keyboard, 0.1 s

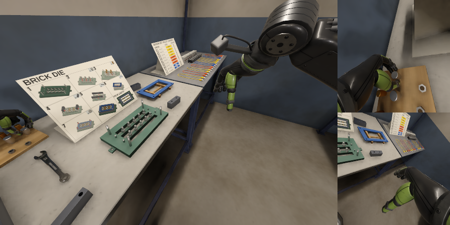R 184 211 349, 0 100 0, 0 0 100, 96, tips 15 -12 123, 21 106 124, 4 106 125, -13 107 122, -28 104 102. L -660 398 378, 0 100 1, 3 1 -100, 27, tips 15 -26 125, 24 -68 126, 6 -68 125, -10 -40 66, -21 -39 59. Base. Camera 441, 0 62 78, 100 0 0

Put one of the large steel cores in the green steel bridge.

L> x9 thumb 0 -1 0 index 0 2 0 middle 0 1 0
